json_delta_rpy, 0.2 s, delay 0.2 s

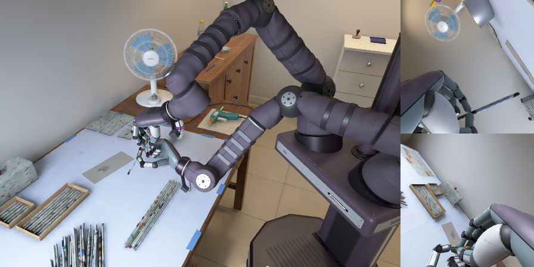R 679 -240 207, 12 -29 -95, 85 -47 25, 0, tips 15 36 140, 21 45 140, 4 47 141, -13 43 136, -27 44 120. L 710 -267 146, 98 -19 10, 21 94 -25, 0, tips 17 -32 122, 17 -48 123, 7 -36 73, -9 -33 63, -22 -33 57. Camera 789 505 739, -31 -77 -56, -93 36 1

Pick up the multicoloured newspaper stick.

{"left": {"grip": 0.05, "thumb": {"thumb_x": -1.0, "thumb_y": 7.5, "thumb_z": 1.0}, "index": {"index_x": -1.5, "index_y": -9.6, "index_z": -0.3}, "ring": {"ring_x": 0.0, "ring_y": 0.5, "ring_z": 0.9}, "little": {"little_x": 0.0, "little_y": 0.4, "little_z": 1.2}}}
